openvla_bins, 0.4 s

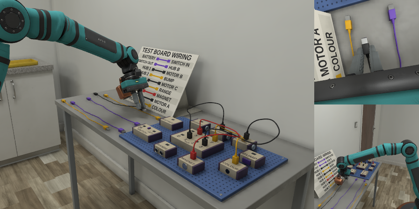R -71 7 1228, 28 96 -4, -78 20 -59, 14. Camera 1199, 0 -95 -31

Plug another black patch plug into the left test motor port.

159 94 75 172 137 127 0
